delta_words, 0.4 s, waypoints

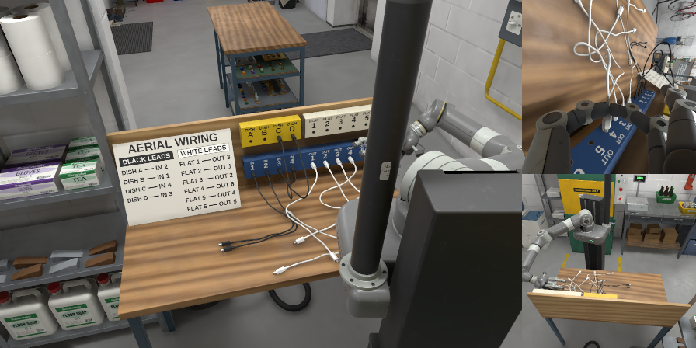R 369 823 1156, -79 59 -18, -58 -81 -12, 0, tips 0 -12 159, 30 95 176, 0 9 160, -30 95 176. Base. Camera 944, -3 59 80, 100 4 0

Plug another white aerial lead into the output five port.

R left 2 down 36 away 38 tipaway 0t500514491m500479485r500501500 B500500500
